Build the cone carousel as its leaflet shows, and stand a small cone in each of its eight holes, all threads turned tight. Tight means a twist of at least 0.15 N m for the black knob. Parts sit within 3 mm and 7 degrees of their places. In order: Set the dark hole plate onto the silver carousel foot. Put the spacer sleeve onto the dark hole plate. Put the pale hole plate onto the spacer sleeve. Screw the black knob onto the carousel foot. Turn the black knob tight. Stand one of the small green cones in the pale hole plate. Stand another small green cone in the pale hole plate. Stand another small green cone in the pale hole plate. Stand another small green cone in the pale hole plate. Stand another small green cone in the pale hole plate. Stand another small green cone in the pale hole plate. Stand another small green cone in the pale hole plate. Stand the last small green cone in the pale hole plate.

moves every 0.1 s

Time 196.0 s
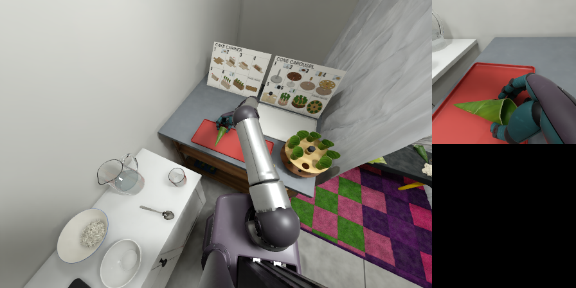C558 R515683389471572437410500543041t515519624i524575625m506576625r490541564l479539558e532604339 E508558

Rr500500497l501501497
Rt500511498i499493499m500493498r500500497
Ri499494499m500493499r500500497l500500498
R503491498500501499500r500500497l500500498
R507477498501504497500
R518462496501509492500r500501497l500501498
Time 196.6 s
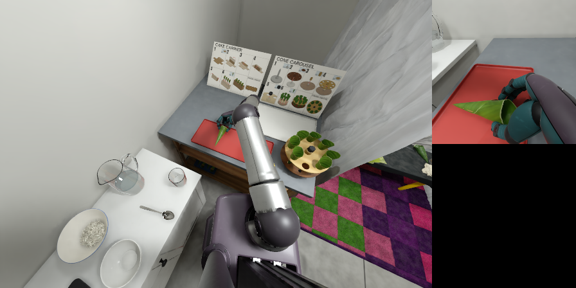C558 R516680388470573438411502545037t515521624i523572625m506573625r490541560l479540554e531601339 E508558

R531453492502515487500
R544451486502520481500
R553454478503523478500t501510499i500495500r500501498l500501498
R556457470504525476500
R556459463505525475500e472443459
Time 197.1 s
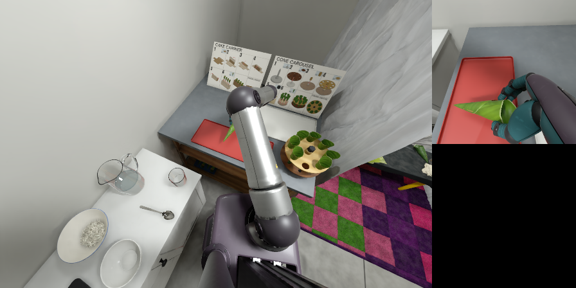C558 R535662382475583450431522569035t515522624i524571625m506573625r490542556l478542551e524576329 E508558

R554460457505525475500t501510498i500495499m500494499r499501499e469448454
R553459452505525475500
R551459448505524475500
R549459445505524474500
R547459444505523474500
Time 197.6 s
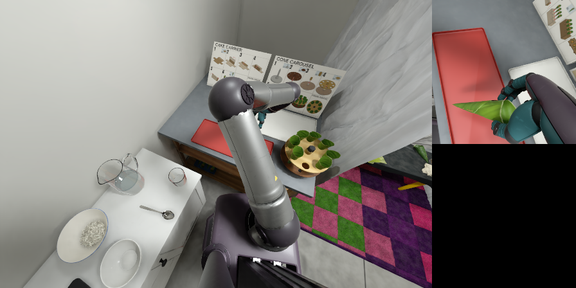C558 R556645363491592463470533589034t515522624i524571625m507572625r490543556l478542551e512556309 E508558

R546460444504523475500
R546461444504522475500e463489450
R547462444504522475500
R548464444504522474500
R550466445504523473500
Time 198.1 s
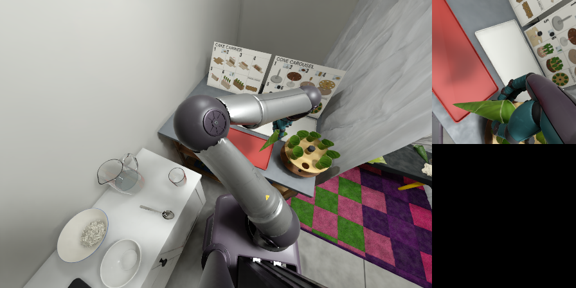C558 R576631340512594468512531594034t515522624i524571625m507572625r490543556l478542551e498551289 E508558

R553470448504523473500
R556475451504524473500e468534506
R559483457504524473500e479534518
R562492463503524473500e489533530
R560503472503523475500e497533538
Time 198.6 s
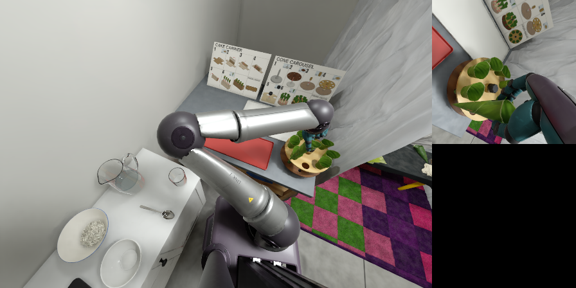C558 R600623322534587465552513585034t515522624i524571625m507572625r490543556l478542551e486562291 E508558

R553514481503521478500
R539518489503516483500
R524513495
hold
hold
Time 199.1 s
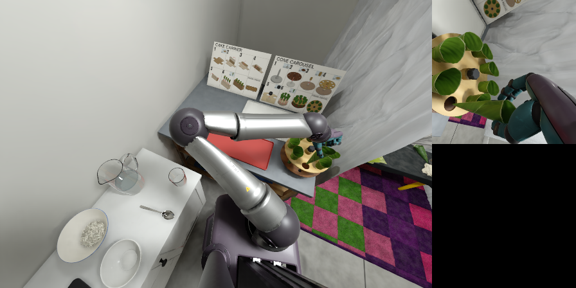C558 R612628318543581461567500575034t515522624i524571625m507572625r490543556l478542551e488571303 E508558

R502500499500500499500
hold
R501502499500500499500
R501511499500500498500
R501523498
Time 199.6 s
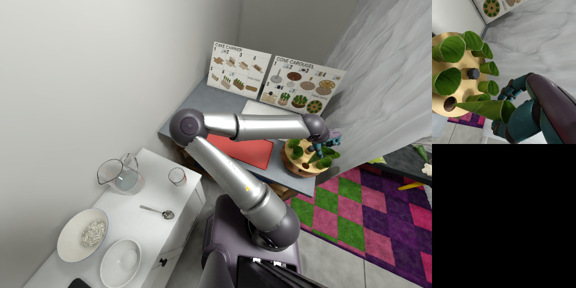C558 R612630318545581461567499575034t515522624i524571625m507572625r490543556l478542551e487572303 E508558

R501531498499500498500e504497503
R501535498e508493503
R501535499e511489503
R501535499e515486504
R501534498e521480504
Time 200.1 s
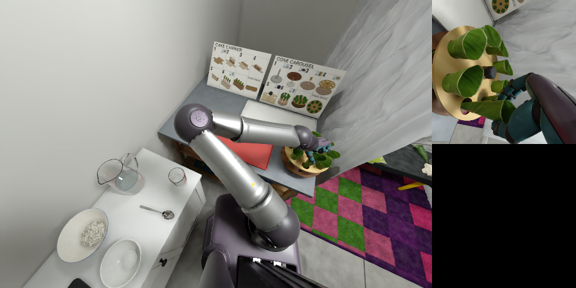C558 R613642318546579460567499574034t515522624i524571625m507572625r490543556l478542551e491570305 E508558

R501532498e527474503
R501528499e525478504
R501523499t501507499i499496499m499496499e514494509
R500516498t500502500i500499500m500499500e504506510
R500509499t500499500i500501500m500501500e498510508
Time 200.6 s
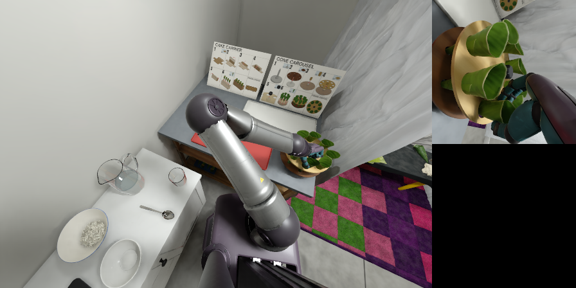C558 R613654318546579460567499574035t516521624i524571625m506572625r490543556l478542551e498565308 E508558

Rt500497500i500503500m500503500e497507504
R501501499t500495500i500505500m500505500e499503502
Rt500491500i500510500m500509500r500498504l500498504e500501500
Ri500508500m500507500r500499504l500499503e500500500
Rt500496500r500498507l501498506e500500500
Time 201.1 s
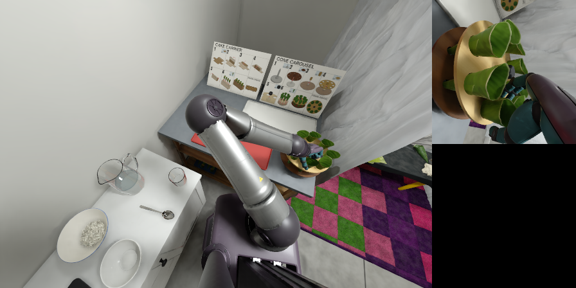C558 R613654318546580460567499574053t515513624i524580625m507581625r490541559l478540554e498566309 E508558

Rl501500503e500500500
Rr500499505l500500503e500500500
Rr500500502l500500502e500500500
R499494500r500500502e497497495
R497483503e485505491
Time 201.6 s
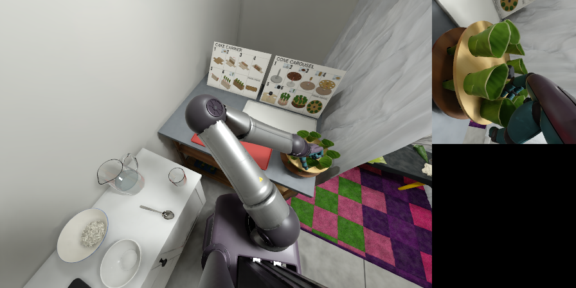C558 R613654318545580460567499574055t515512624i524582625m507582625r490540565l478540558e497566309 E508558

R494472504l501500501e472518488
R491464503e463530487
R486460499l500499501
R479457493l500499501
R471457485
